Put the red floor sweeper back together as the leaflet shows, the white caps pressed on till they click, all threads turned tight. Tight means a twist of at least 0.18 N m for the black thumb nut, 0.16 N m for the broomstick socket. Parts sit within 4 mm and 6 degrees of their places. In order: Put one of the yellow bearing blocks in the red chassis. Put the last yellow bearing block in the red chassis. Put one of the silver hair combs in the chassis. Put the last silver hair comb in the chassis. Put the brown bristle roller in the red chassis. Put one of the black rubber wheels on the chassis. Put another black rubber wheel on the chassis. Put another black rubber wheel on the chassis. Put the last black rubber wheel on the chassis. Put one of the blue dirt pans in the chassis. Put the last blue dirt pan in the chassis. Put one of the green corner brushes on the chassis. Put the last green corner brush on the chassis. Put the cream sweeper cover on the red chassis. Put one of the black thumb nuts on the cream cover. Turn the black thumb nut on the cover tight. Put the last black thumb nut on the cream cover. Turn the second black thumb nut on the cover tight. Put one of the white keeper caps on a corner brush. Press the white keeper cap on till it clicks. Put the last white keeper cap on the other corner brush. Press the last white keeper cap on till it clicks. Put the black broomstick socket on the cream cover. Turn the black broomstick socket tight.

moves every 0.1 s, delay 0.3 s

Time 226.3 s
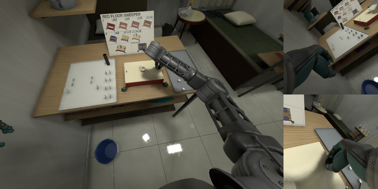C562 R531631380500600501577500564024t515527624i524565625m506566625r490542557e581598305 L374591254499600500513500401028t515475625i524431626m507431626r490460566e381603164 E475561

Rt499498500r500499506
R500500500500499500500r500500505
R500500500500481500500r500500504e521496497
R500500500500457500500
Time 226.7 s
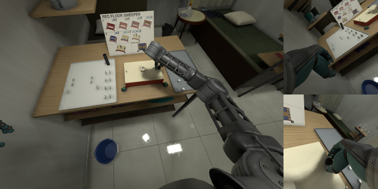C562 R531631380500600501577500564034t515522624i524571625m507571625r490540562e581598305 L374591255500600500513500401028t515475625i524431626m507431626r490460566e381603164 E475561

R502500499500442500500
R502500499499439501500
R500499500500441501500
R499499500500443501500e534485487
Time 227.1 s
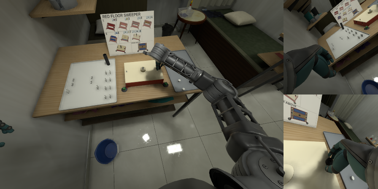C562 R531631379501600500527500596034t515522624i524571625m507571625r490540566e594596302 L374591254500600500513500401028t515475625i524431626m507431626r490460566e381603164 E475561

R500499500500447501500
R501498501500451502500
R500499501500453502500
R500500501501455501500
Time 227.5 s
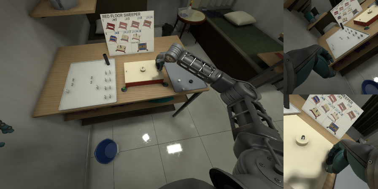C562 R531631379501600499460501592034t515522624i524571625m507571625r490540566e608591297 L374591254500600500513500401028t515475625i524431626m507431626r490460566e381603164 E475561

R500499501501455501500
R500500500500454500500t500505500i500495500m500496500
R500500500500451500500
R499500500500449500500t500505500i500495500m500496500
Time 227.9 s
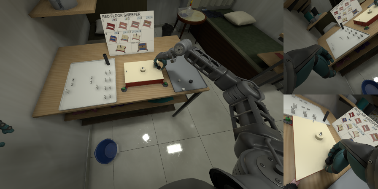C562 R531631380500600500409500541033t515522624i524571625m507570625r490540566e605592298 L374591255500600500513500401028t515475625i524431626m507431626r490460566e381603164 E475561

R499499500500463501500t500504500i500495500m500501500
Rt500504500i499500500
R501501500501514499500t500510498i499496499m499496499e517501495
R501501500500538499500t502522492i498490496m499488496r500500497
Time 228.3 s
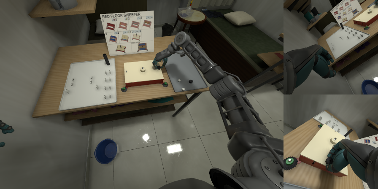C562 R531631380499600499401499486025t515526625i524565625m507567625r490540566e589591305 L374591255499600500513500401028t515475625i524431626m507431626r490460566e381603164 E475561

R501501499500549500500t503533486i498483494m499483494
R500500500500548500500t503527489i498485495m500488495r500500497
R499500500500546500500t504528489i497484495m500487495r500500497
R499500500500546500500t504527489i497485495
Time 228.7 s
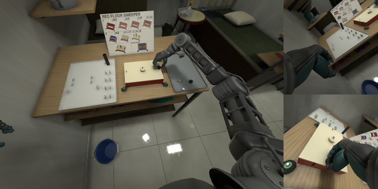C562 R531631379500600499403500526020t515531624i524565625m506565624r490540563e601592301 L374591254500600500513500401028t515475625i524431626m507431626r490460566e381603164 E475561

R500500500500546500500t504526490i497486496m499488496r500500497
R500500500500546500500t503523491i498487496m499490496r500501497
R500500500500549500500t503522492i498488496m500490496
R500500501500552500500t502519493i498488496m500491496r500501498
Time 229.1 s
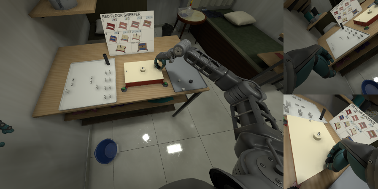C562 R531631379500600500445501584019t515531624i524565625m506565625r490540559e609591296 L374591255500600500513500401028t515475625i524431626m507431626r490460566e381603164 E475561

R500500501500556500500i498489496r500501498
R500500501500560500500t502519494m500492497
R500500501500562499500t502521493m500492497r500501499
R501500501500560499500t503523491i498488496m500491496
